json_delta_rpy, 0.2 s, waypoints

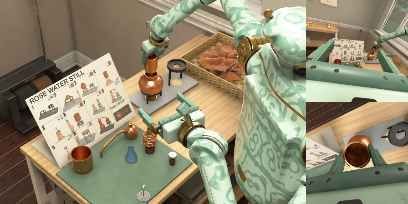R 276 -700 227, 14 -31 -94, -91 -42 0, 57. L 396 -43 544, 31 -95 -7, -95 -31 2, 110. Base. Camera 626 830 1319, -18 -74 -65, -97 23 0

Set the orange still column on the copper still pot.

{"right": {"position": {"x": -1.6, "y": 0.3, "z": -8.5}, "grip": 0.42}, "left": {"position": {"x": -0.1, "y": 0.1, "z": 0.0}}, "base": {"forward": -0.1, "left": 0.0, "turn_left": 0.0}}
